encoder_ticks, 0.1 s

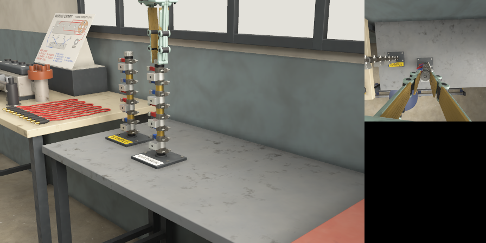R joints 35 30 108 0 41 156, 616 -404 1065, 0 0 -100, -19 -98 0, 32. Torso joints 162. Camera -299 -1497 1227, 66 71 -26, 73 -68 -1
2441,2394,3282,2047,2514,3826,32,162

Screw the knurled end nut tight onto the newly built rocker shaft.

2441,2394,3281,2046,2516,3827,52,162
